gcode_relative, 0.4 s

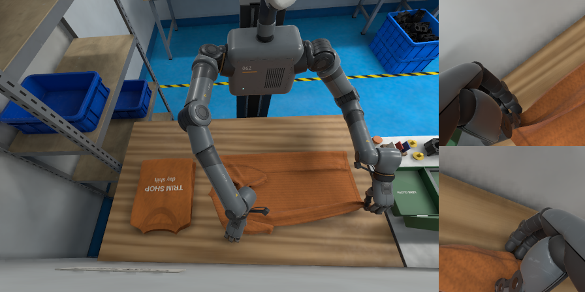R 686 -110 21, -10 4 -99, 90 -42 -10, 39, tips 16 19 123, 26 74 124, 6 75 125, -15 75 121. L 591 424 69, 18 -1 -98, -98 0 -18, 0, tips 18 -45 120, 24 -58 125, 6 -57 124, -13 -51 121. Base. Camera 782 -119 957, -48 -8 -87, -2 100 -8

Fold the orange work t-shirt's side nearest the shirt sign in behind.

T1 G91 G1 X1.9 Y-0.1 Z-0.8 A0.0 B0.0 C0.0 S20.6
T1 M100 (thumb) 1.6 17.4 -3.0
T1 M100 (index) -1.0 -9.1 -1.0
T1 M100 (middle) 0.0 -5.0 -0.9
T1 M100 (ring) 0.4 -5.6 0.0
